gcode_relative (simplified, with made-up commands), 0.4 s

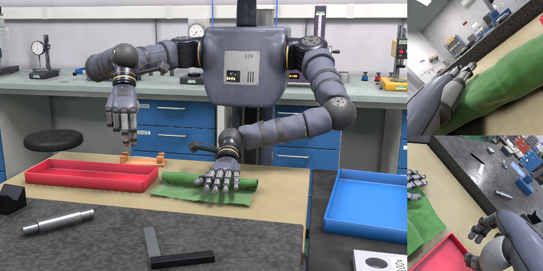R 653 -163 931, 0 0 -100, 93 36 0, 23, tips 15 28 124, 24 65 125, 6 66 125, -10 41 66, -21 39 59. L 636 55 771, 50 6 -86, -86 -11 -50, 30, tips 57 -103 74, 27 -143 97, 5 -153 102, -18 -144 98, -40 -122 85. Base. Camera 1682 349 1238, -92 -29 -26, -29 96 -1

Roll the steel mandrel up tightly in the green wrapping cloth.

T2 G91 G1 X49.8 Y0.6 Z0.9 A0.0 B0.0 C0.0 S30.1
T2 M100 (thumb) 0.3 0.3 0.8
